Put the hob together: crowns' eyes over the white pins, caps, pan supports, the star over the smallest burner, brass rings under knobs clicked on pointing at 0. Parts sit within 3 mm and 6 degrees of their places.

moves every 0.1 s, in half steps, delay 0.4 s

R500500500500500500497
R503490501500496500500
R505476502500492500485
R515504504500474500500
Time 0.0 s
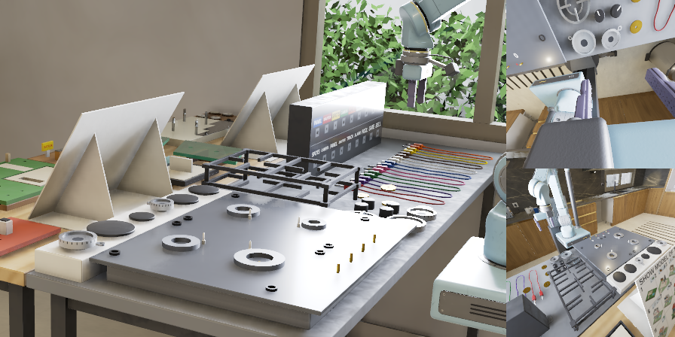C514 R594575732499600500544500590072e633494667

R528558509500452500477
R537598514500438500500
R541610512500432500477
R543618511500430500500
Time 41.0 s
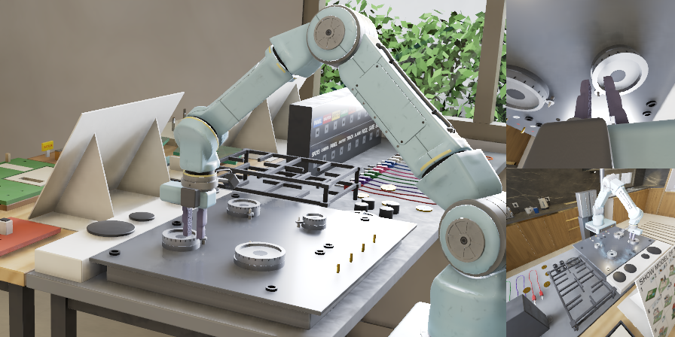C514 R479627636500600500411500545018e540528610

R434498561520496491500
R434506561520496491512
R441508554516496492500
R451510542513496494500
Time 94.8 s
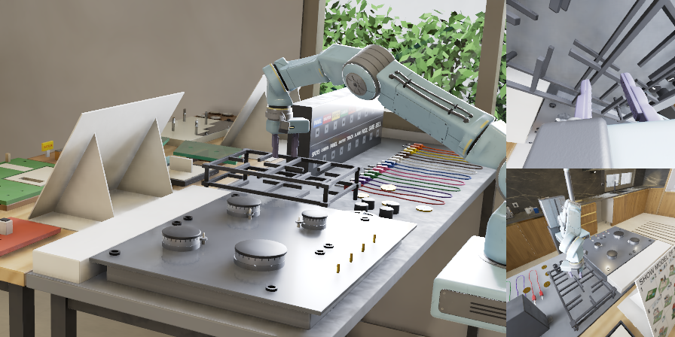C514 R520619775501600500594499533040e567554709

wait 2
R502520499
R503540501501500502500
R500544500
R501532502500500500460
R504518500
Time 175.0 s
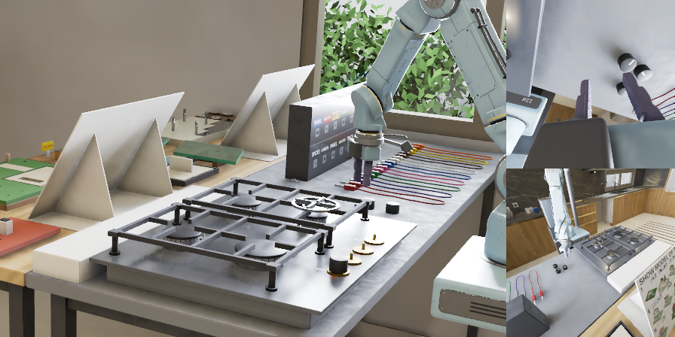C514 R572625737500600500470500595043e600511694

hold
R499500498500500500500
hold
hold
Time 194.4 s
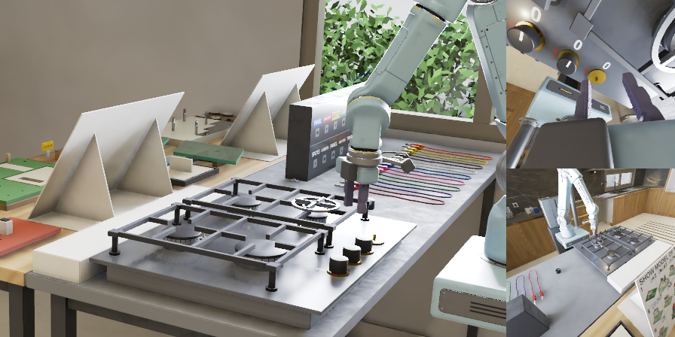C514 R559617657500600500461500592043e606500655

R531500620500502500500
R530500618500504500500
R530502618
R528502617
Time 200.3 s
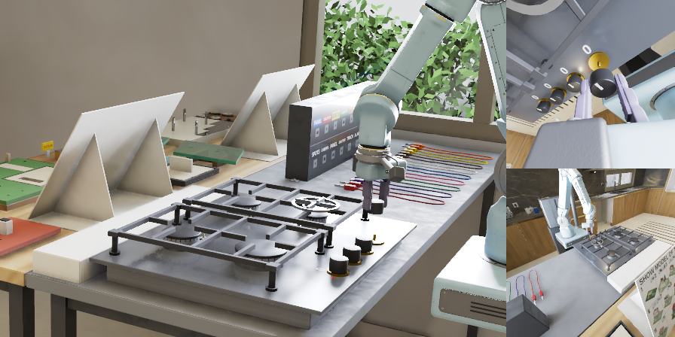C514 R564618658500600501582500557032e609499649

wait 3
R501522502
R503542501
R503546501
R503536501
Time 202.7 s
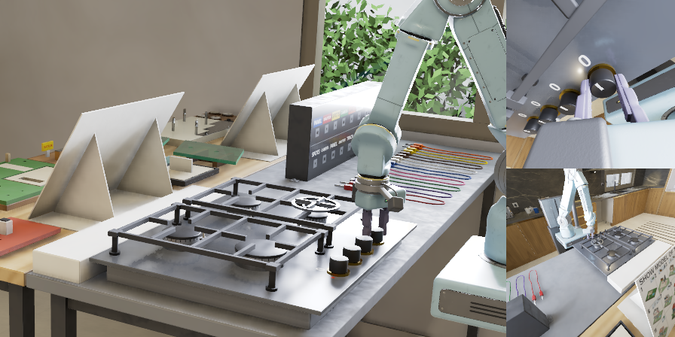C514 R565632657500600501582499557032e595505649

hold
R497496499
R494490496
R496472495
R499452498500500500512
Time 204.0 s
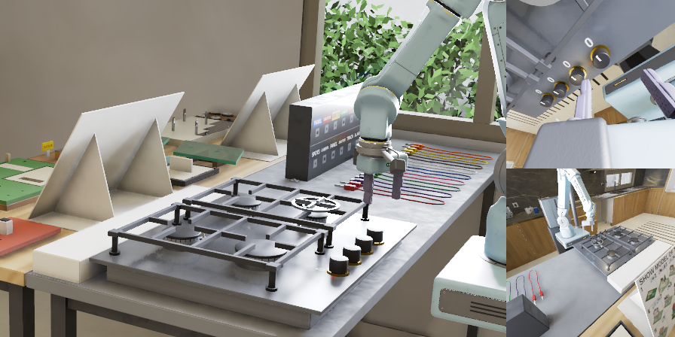C514 R564611657500600500582500557066e615497650

hold
hold
hold
hold
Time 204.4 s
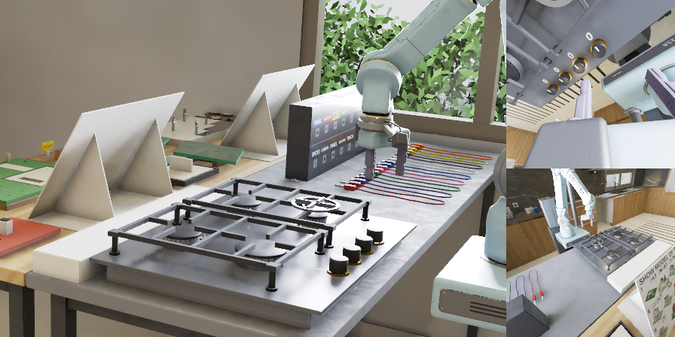C514 R564600657500600500582500557072e624495652

hold
hold
hold
hold
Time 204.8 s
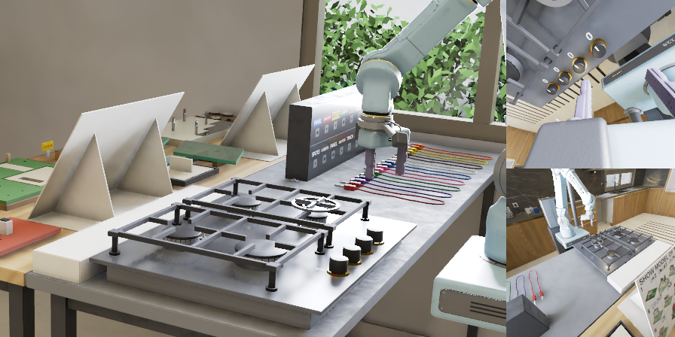C514 R564600657500600500582500557072e624495652

hold
hold
hold
hold
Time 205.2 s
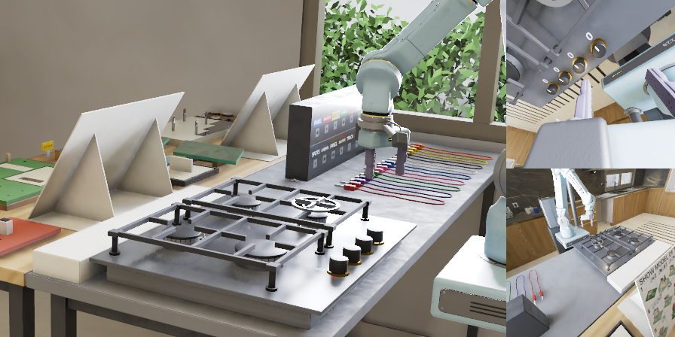C514 R564600657500600500582500557072e624495652

done
